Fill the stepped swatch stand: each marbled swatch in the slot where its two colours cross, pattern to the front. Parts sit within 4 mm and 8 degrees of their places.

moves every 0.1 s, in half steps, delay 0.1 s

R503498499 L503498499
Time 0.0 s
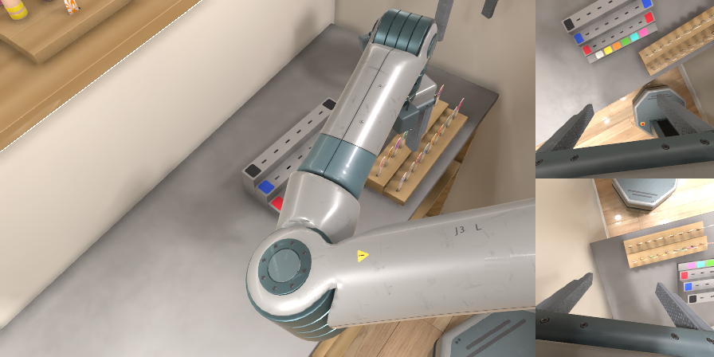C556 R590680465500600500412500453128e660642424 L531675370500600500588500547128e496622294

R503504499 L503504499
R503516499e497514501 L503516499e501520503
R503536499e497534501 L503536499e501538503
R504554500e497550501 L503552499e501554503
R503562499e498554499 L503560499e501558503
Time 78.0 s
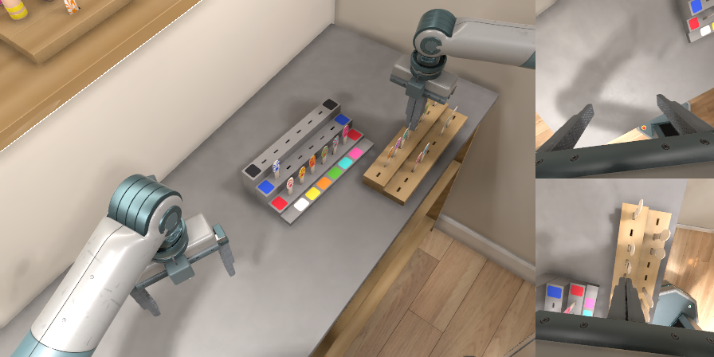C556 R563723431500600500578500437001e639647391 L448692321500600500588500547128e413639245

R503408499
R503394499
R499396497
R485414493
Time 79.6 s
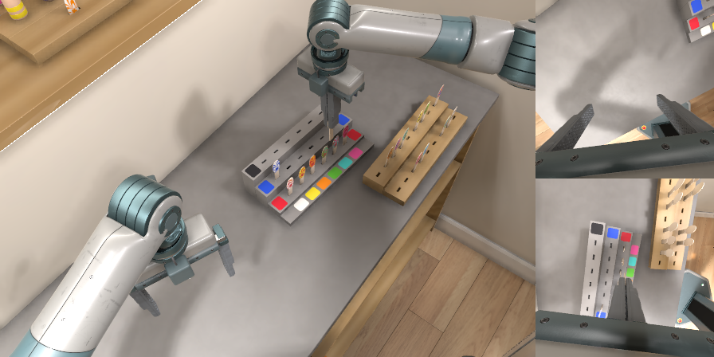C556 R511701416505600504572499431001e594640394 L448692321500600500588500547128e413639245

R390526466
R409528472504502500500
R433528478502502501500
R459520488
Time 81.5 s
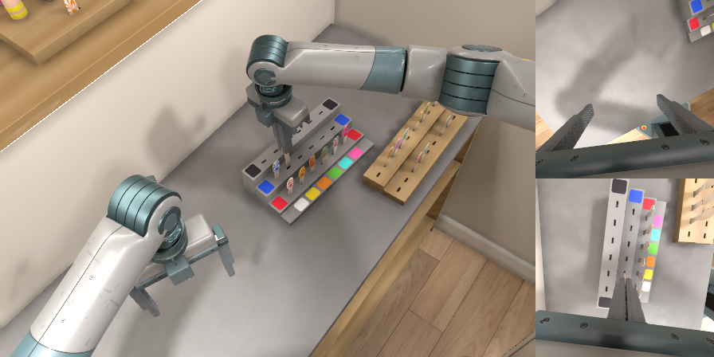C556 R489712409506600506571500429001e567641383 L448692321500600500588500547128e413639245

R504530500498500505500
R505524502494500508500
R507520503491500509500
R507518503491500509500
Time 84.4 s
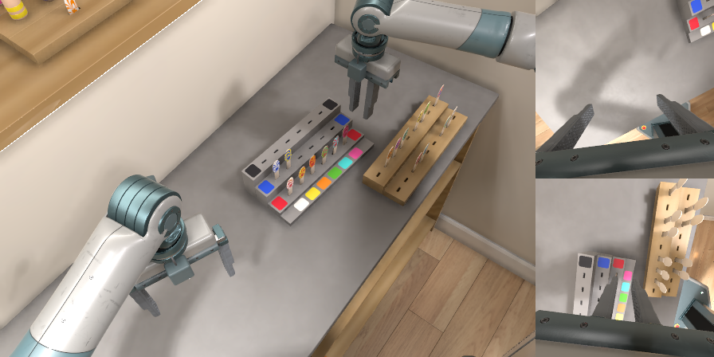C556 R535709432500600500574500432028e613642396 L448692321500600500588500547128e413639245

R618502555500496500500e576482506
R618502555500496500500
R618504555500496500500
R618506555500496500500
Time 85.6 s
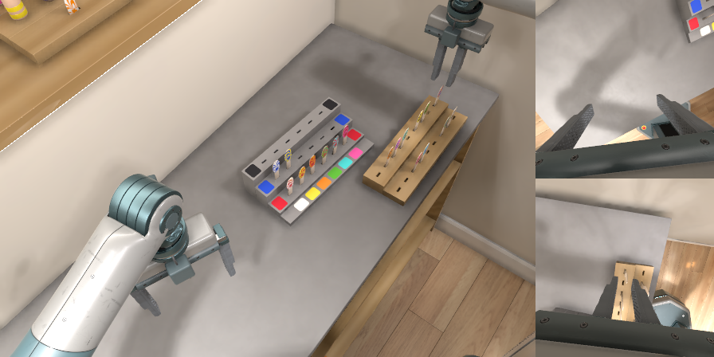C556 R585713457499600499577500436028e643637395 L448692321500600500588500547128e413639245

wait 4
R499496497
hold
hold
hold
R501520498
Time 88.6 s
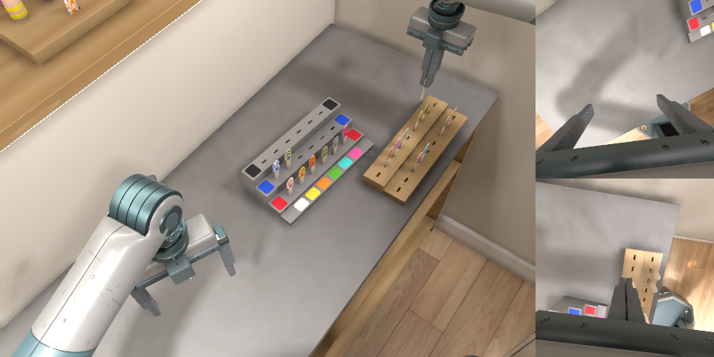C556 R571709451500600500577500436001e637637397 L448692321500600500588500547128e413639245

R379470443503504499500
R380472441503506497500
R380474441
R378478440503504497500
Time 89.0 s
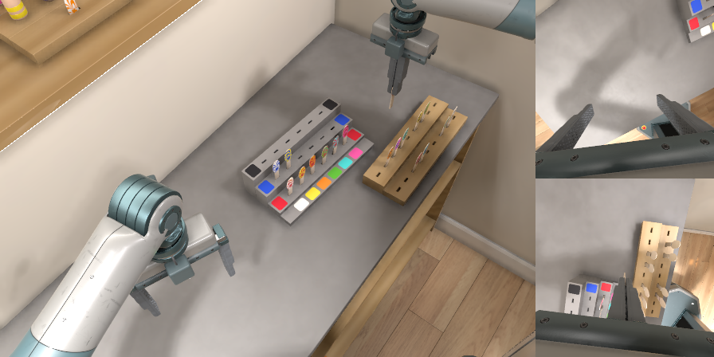C556 R550704441501600501576500435001e623638398 L448692321500600500588500547128e413639245

R377482442503506497500
R377486442503506497500
R377488442503506497500
R380494441503504497500
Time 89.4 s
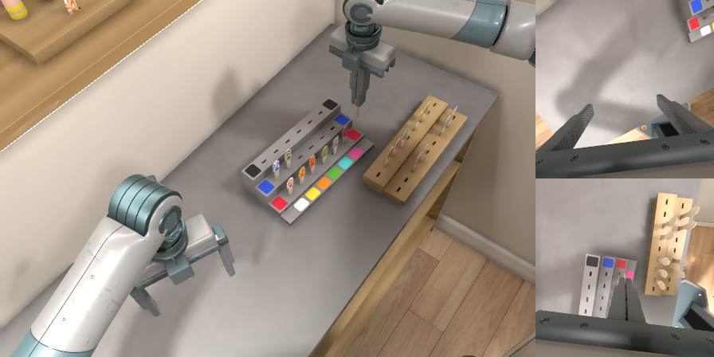C556 R528701431504600503573500432001e605638397 L448692321500600500588500547128e413639245

R380502441503504497500
R387514444503504497500e384492465
R400524450503504499500
R428534465
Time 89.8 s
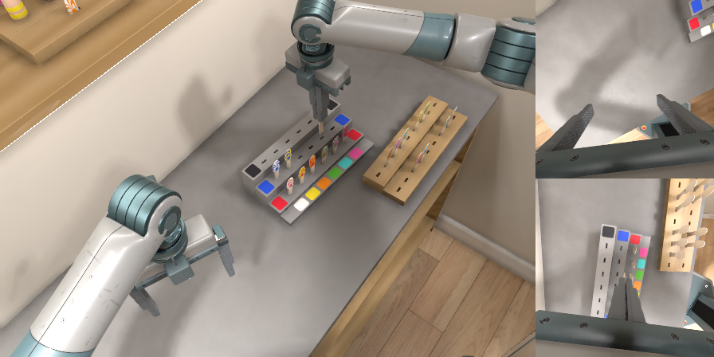C556 R506702421506600505572499430001e584637392 L448692321500600500588500547128e413639245

R457538478
R483528490502500501500
hold
hold
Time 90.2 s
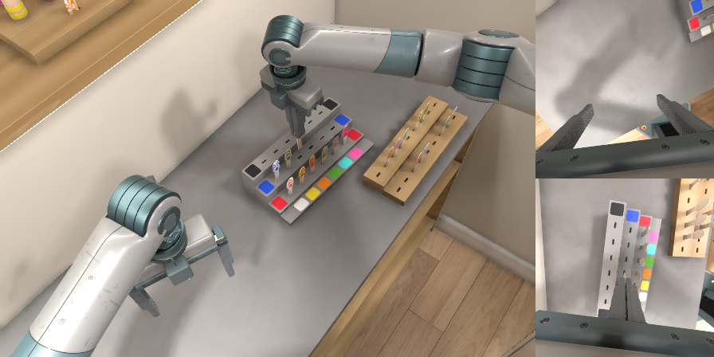C556 R496708416507600505571499429001e573638388 L448692321500600500588500547128e413639245

hold
hold
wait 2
R504498500
hold
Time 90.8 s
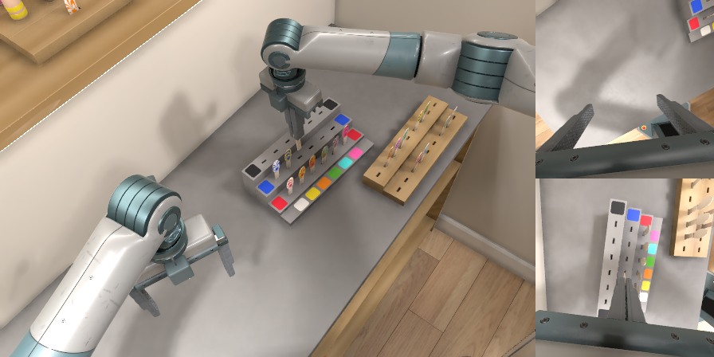C556 R495708416506600506571500429001e573639387 L448692321500600500588500547128e413639245

R504498500
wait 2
R503518497
R504536495
R504544495
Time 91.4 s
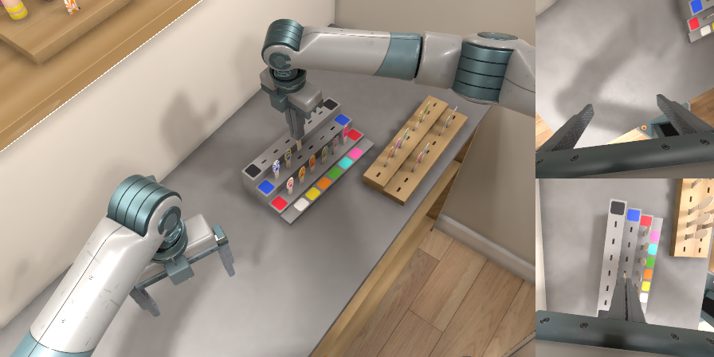C556 R496710416506600506571500429001e573639387 L448692321500600500588500547128e413639245

R503538497499500502500
R504530500496500505500
R505524502494500508500
R507520503491500509500
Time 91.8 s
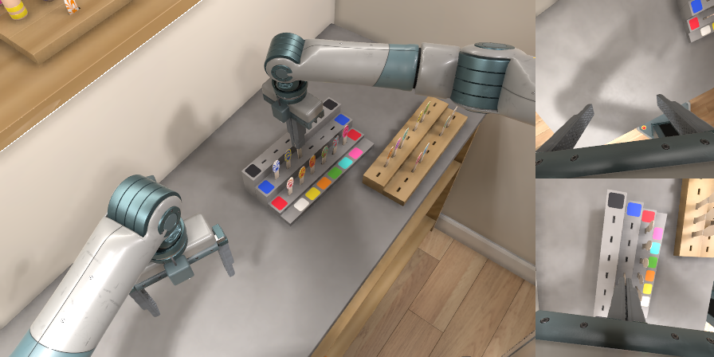C556 R496717416505600505571500429001e573642386 L448692321500600500588500547128e413639245

R507518503491500509500
R506512501
R504506500
R503500499499500502500
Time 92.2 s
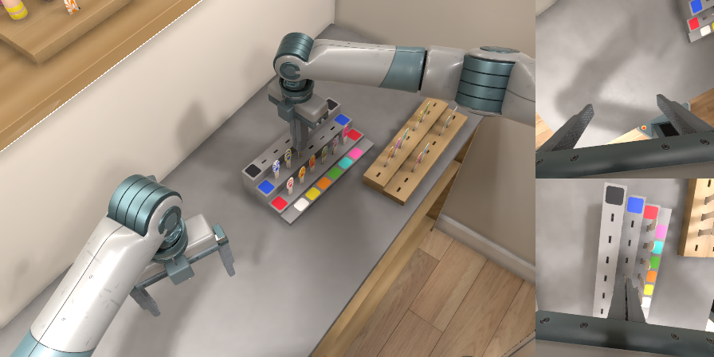C556 R497720417500600500571500429001e576645386 L448692321500600500588500547128e413639245

hold
hold
R503498499500500500527
hold
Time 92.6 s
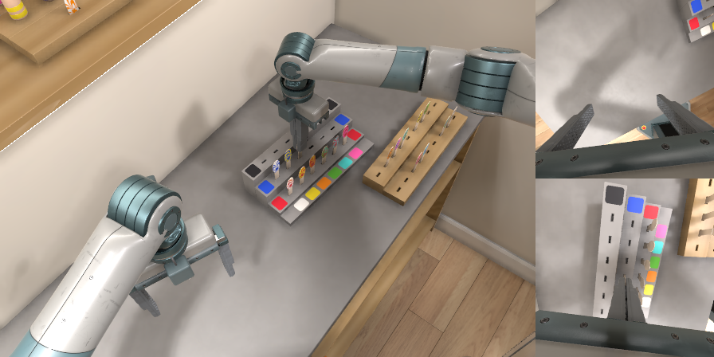C556 R497720417500600500571500429001e576645386 L448692321500600500588500547128e413639245

hold
hold
R503494499
R503474499
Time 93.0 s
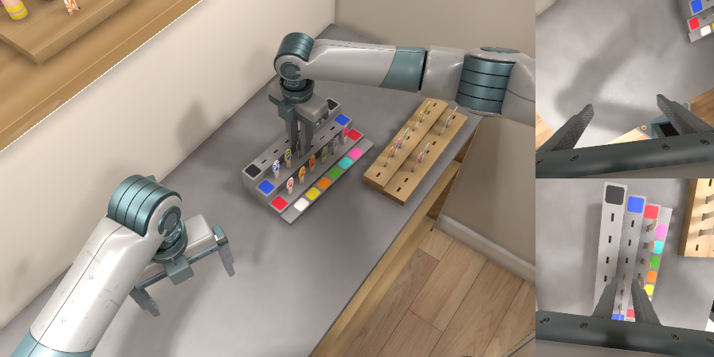C556 R497720417500600500571500429028e576645386 L448692321500600500588500547128e413639245

R505452498
R519442502
R540448505
R571464512
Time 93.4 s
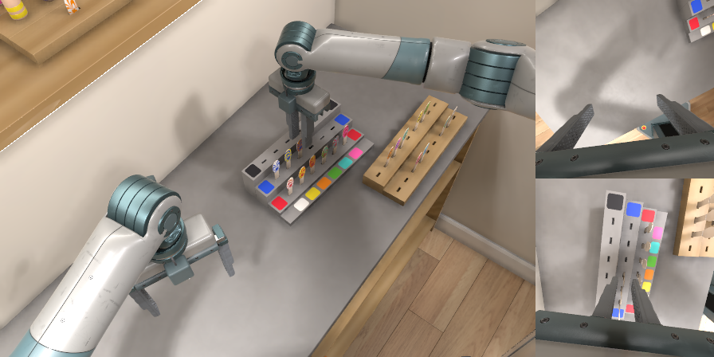C556 R498713417500600500571500429028e578643388 L448692321500600500588500547128e413639245

R601476519500498500500
R623486525500496500500
R633492525
R635494526498496499500e623498520
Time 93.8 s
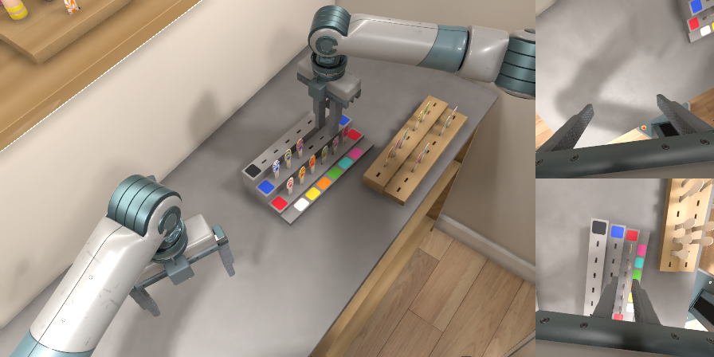C556 R515709421500600501572501430028e594643393 L448692321500600500588500547128e413639245

R636496524498494499500
R635498526498494499500
R635500526498494499500
R637502527498496499500
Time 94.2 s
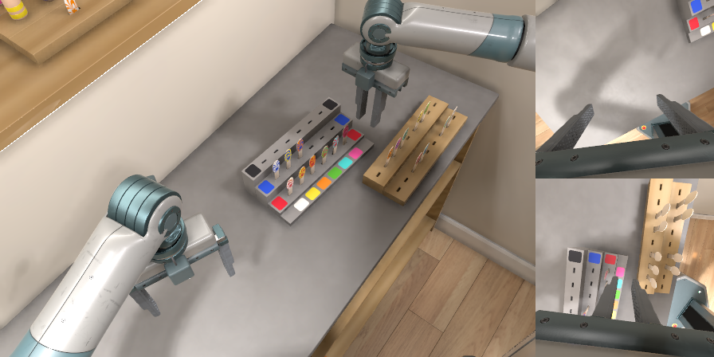C556 R539708426500600500574500433028e616643396 L448692321500600500588500547128e413639245

R637506527498494499500
R637506527
R633508525500496500500
R627510525500496500500
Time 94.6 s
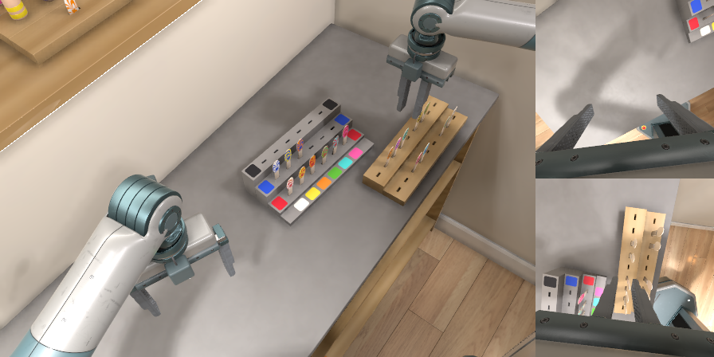C556 R563710430500600500576500435028e637642394 L448692321500600500588500547128e413639245

R617512522500496500500
R596516517
R569516512
R539512507
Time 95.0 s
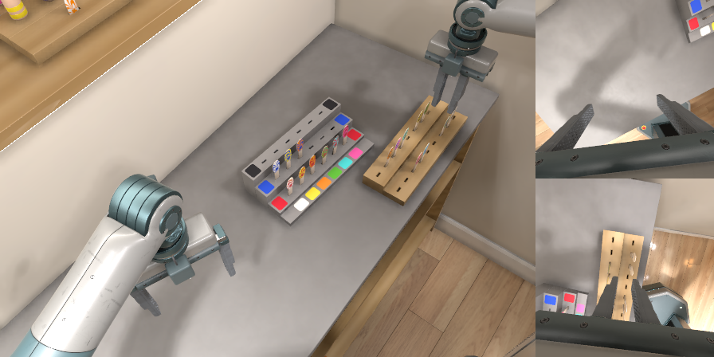C556 R582712434500600500577500436028e654639390 L448692321500600500588500547128e413639245

hold
R504500500
hold
hold
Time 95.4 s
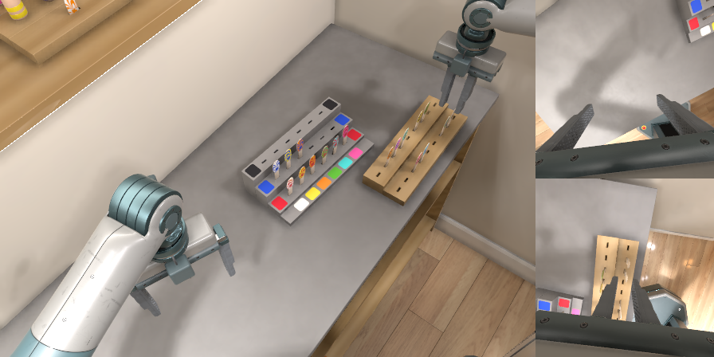C556 R585714435500600500577500436028e657639389 L448692321500600500588500547128e413639245

hold
hold
R499498497
R497498497
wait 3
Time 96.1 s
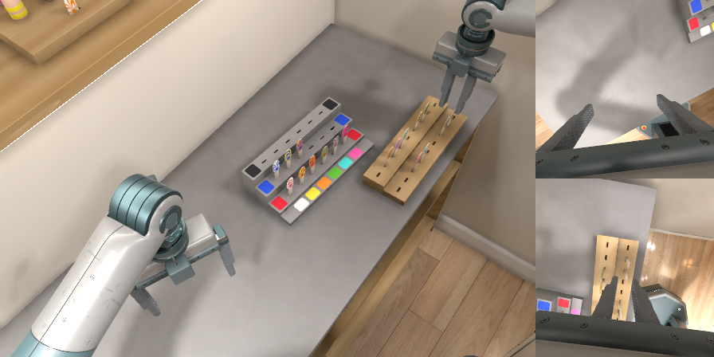C556 R585714435500600500577500436028e657639389 L448692321500600500588500547128e413639245

R501528498
R501558498
R502576496
R501566498
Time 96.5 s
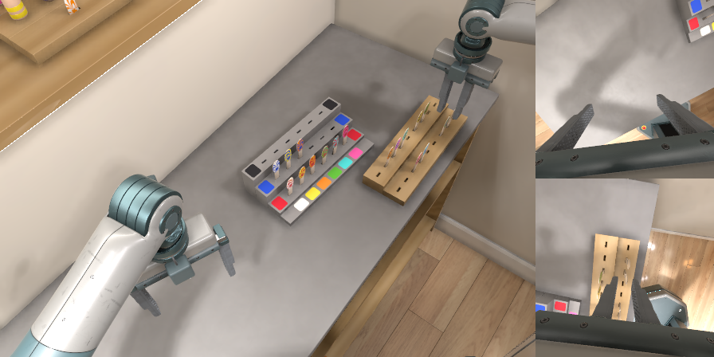C556 R585720435500600499577500436028e656641389 L448692321500600500588500547128e413639245

R501542498
hold
hold
hold
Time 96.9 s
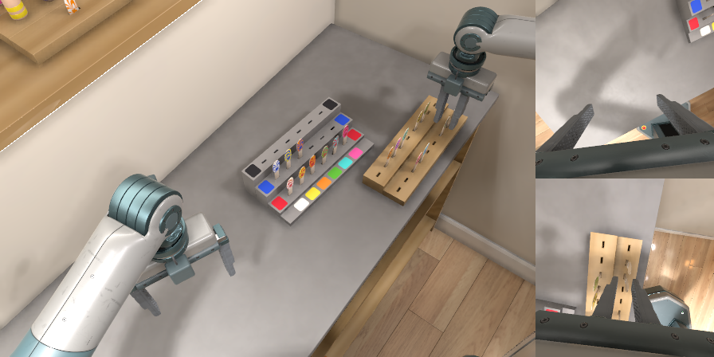C556 R585727435500600499577500436028e654645387 L448692321500600500588500547128e413639245

R501498498500500500472
hold
hold
hold
R501494498
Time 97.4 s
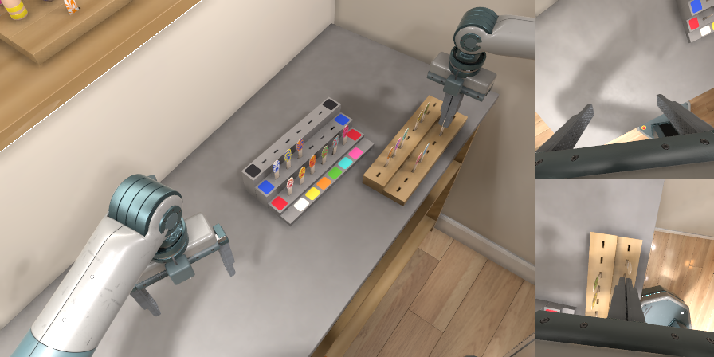C556 R585727435500600499577500436001e654645387 L448692321500600500588500547128e413639245

R501476498
R501452498
R500422500
R498400499
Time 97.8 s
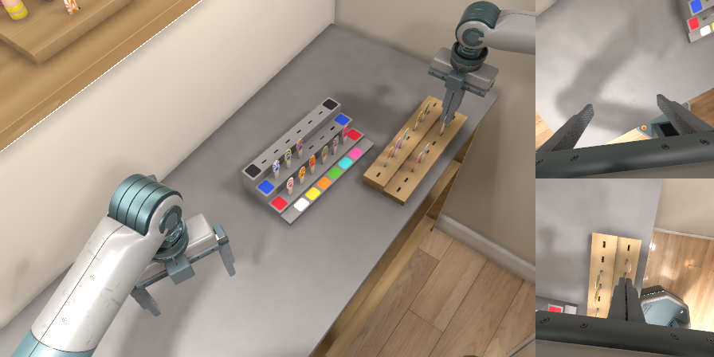C556 R585722435500600499577500436001e655644388 L448692321500600500588500547128e413639245

R484394497e497456521
R464400492
R433418487
R406434484501502498500
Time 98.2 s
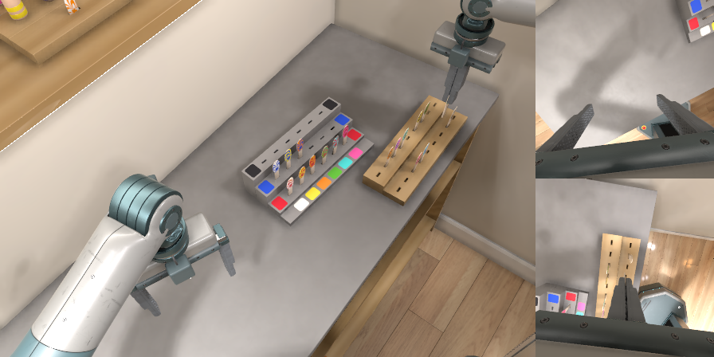C556 R581705434500600500577500436001e656636391 L448692321500600500588500547128e413639245

R386454481
R377468481503504497500
R373480480503504497500
R373488480503506497500
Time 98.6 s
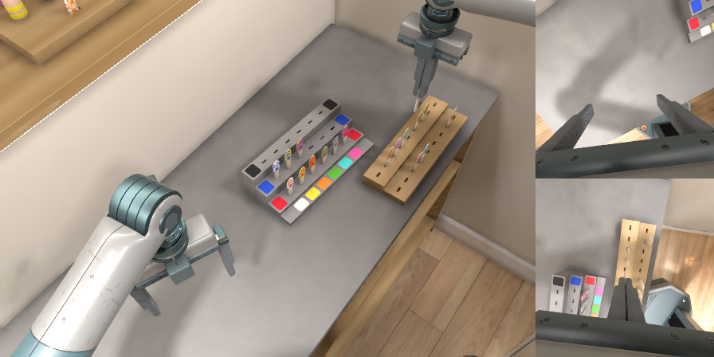C556 R561697432501600501576500435001e641636396 L448692321500600500588500547128e413639245

R373496480503506497500
R374504478503506497500
R373508480505506498500
R374512478505506498500
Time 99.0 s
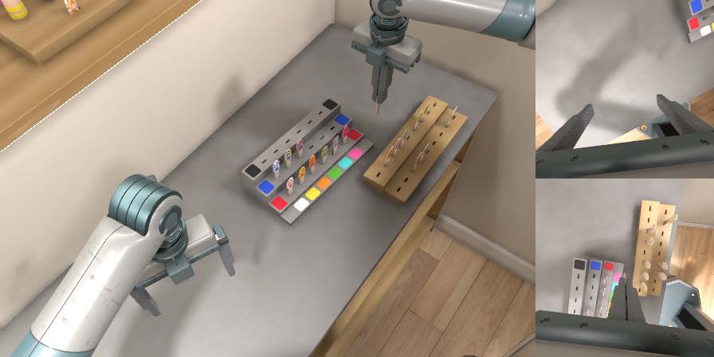C556 R538697428503600502574499432001e619637398 L448692321500600500588500547128e413639245

R376518479505504498500
R377524480505504498500
R386532481505504498500
R400536483
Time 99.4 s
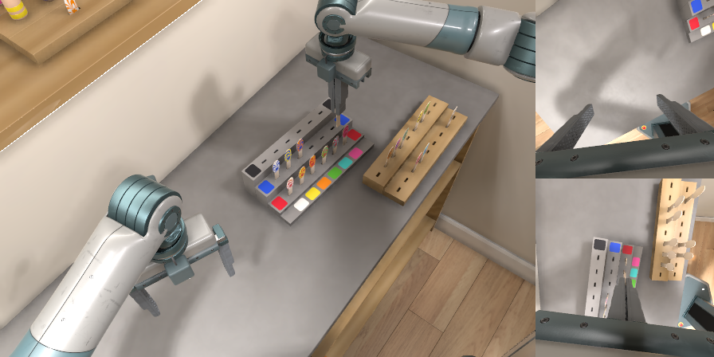C556 R516701425505600505572499430001e596638396 L448692321500600500588500547128e413639245

R426538488
R454536495
R479524497
hold
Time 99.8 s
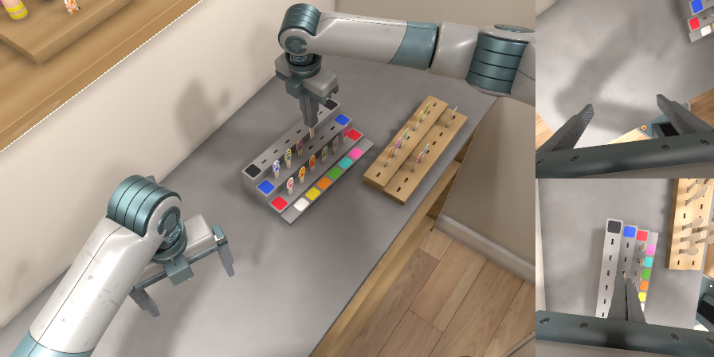C556 R503708423506600505571499430001e580638390 L448692321500600500588500547128e413639245

hold
hold
hold
R503518497
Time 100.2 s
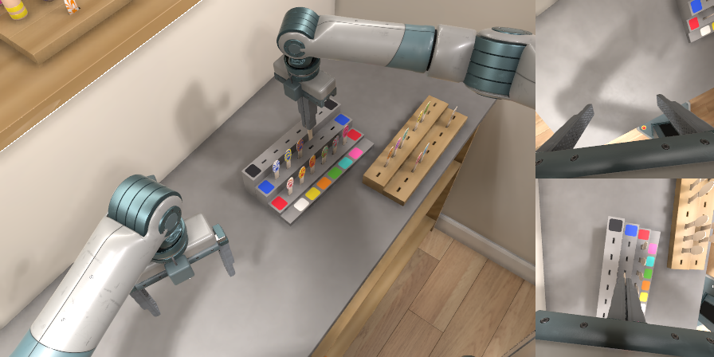C556 R502708423506600506571500430001e579639390 L448692321500600500588500547128e413639245

R504536495
R504546495
R503538497
R504528500497500503500
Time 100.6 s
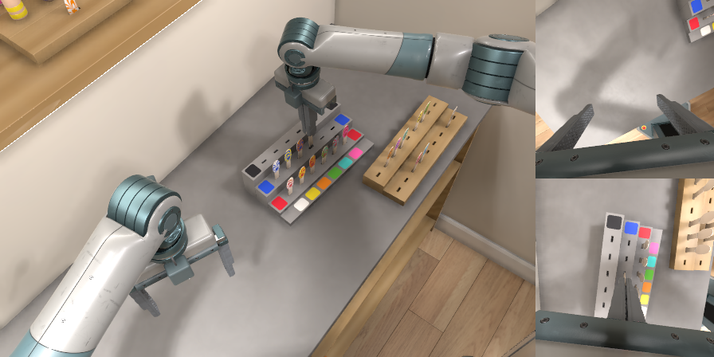C556 R503714423506600506571500430001e579641389 L448692321500600500588500547128e413639245

R507522503492500507500
R507522503491502511500
R507522503491500511500
hold
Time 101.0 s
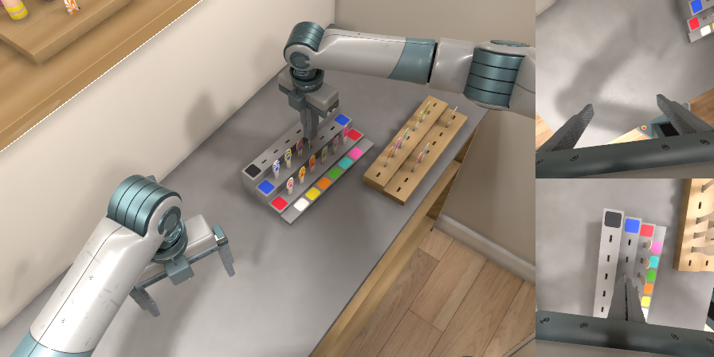C556 R503719423502600502571500429001e580643388 L448692321500600500588500547128e413639245

hold
hold
R503500499500500500527
hold
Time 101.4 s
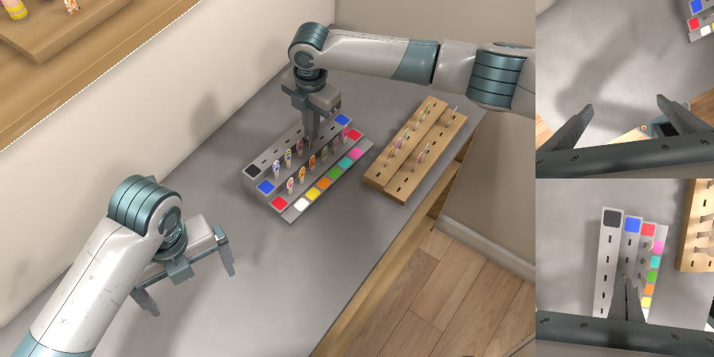C556 R503720424500600500571500430002e581645388 L448692321500600500588500547128e413639245

R503498499
hold
R503492499
R503474499
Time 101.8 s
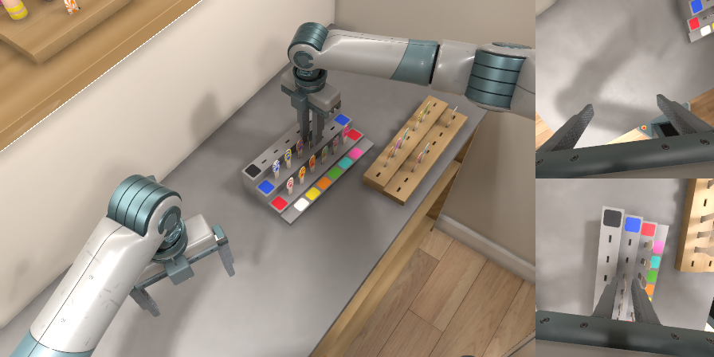C556 R503720424500600500571500430028e580645388 L448692321500600500588500547128e413639245

R505452498e506476516
R517442497
R539446496
R571462488500498500500
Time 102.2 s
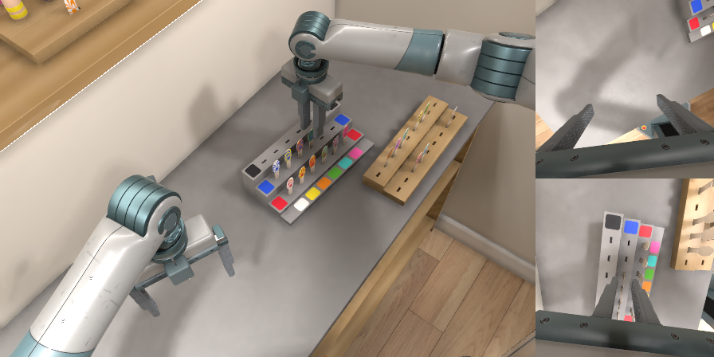C556 R505713423500600500571500430028e583642390 L448692321500600500588500547128e413639245

R602474487500496500500
R624486484498494499500
R635492482497494501500
R638498481497494501500
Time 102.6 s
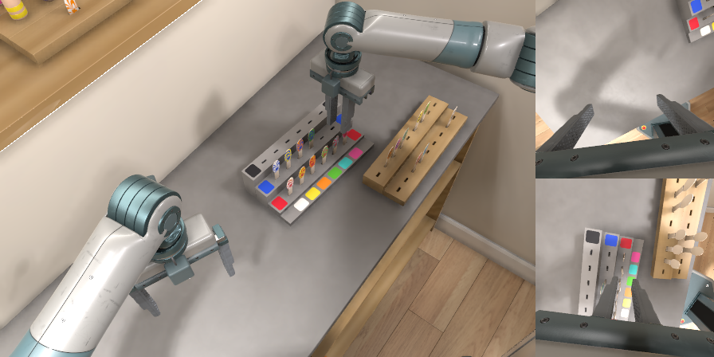C556 R522709421500600501573500431028e600643394 L448692321500600500588500547128e413639245

R639502479498494499500
R638506481498494499500
R636508480498494499500
R632512481498494499500
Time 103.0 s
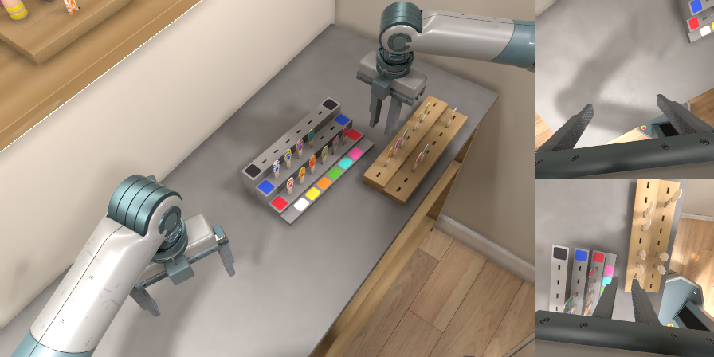C556 R545709418499600500575501434028e625645395 L448692321500600500588500547128e413639245

R622514483498494499500
R596518486
R570520490
R538514493
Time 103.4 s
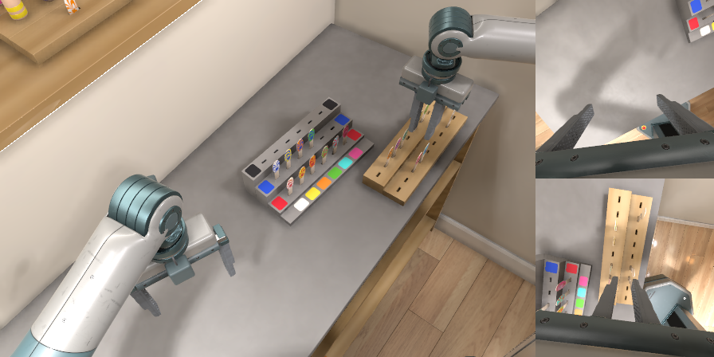C556 R565712416499600500577500436028e646644391 L448692321500600500588500547128e413639245

hold
hold
hold
hold
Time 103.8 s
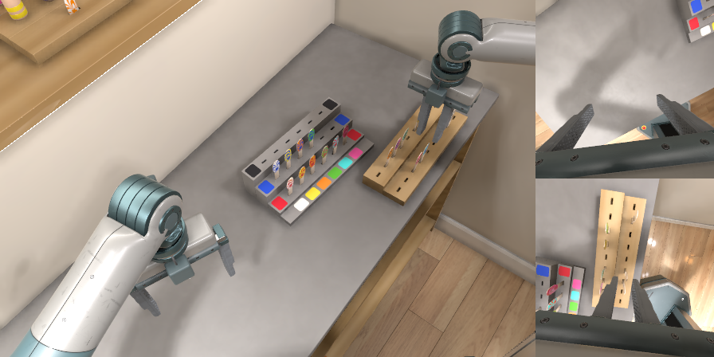C556 R569714415500600499577500436028e650644389 L448692321500600500588500547128e413639245

R503528499
R503558499
R503576499
R501568498
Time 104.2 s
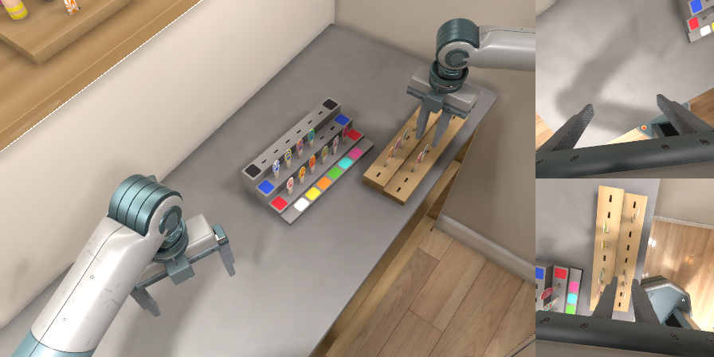C556 R569720415500600499577500436028e650646389 L448692321500600500588500547128e413639245

R501542498
hold
hold
hold
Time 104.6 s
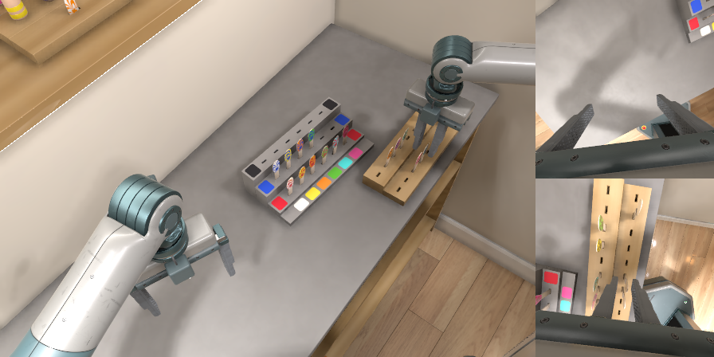C556 R569727415500600499577500436028e649650387 L448692321500600500588500547128e413639245

R501498498502500501472
hold
hold
hold
R500494500
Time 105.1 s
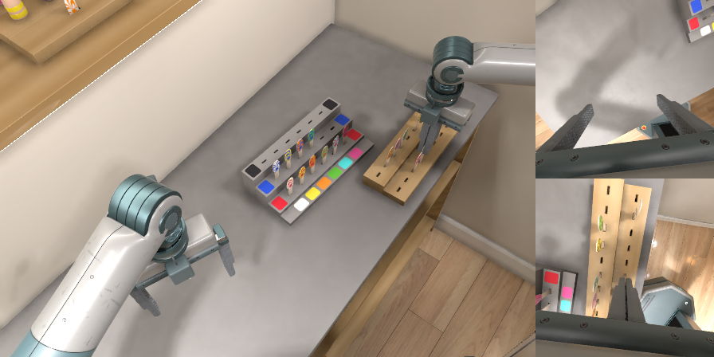C556 R569727415500600500577500436001e649650387 L448692321500600500588500547128e413639245

R500476500
R500452500
R501420498500500500500
R498398499
